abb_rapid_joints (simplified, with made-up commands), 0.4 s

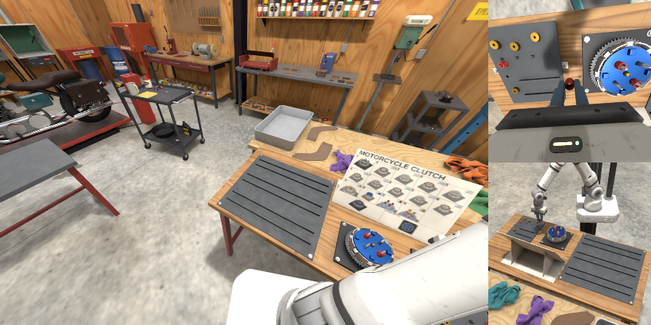R joints 63 24 116 -1 40 -40, 271 -414 983, -1 0 -100, 38 92 -1, 18. Torso joints 546. Base. Camera 6 164 1584, 73 12 -68, 17 -99 0
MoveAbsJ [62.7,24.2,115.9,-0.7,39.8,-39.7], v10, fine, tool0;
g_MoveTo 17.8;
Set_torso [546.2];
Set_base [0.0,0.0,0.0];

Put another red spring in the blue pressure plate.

MoveAbsJ [51.7,20.3,121.1,-0.2,38.7,-29.1], v300, fine, tool0;
g_MoveTo 0.0;
Set_base [0.1,0.0,0.0];
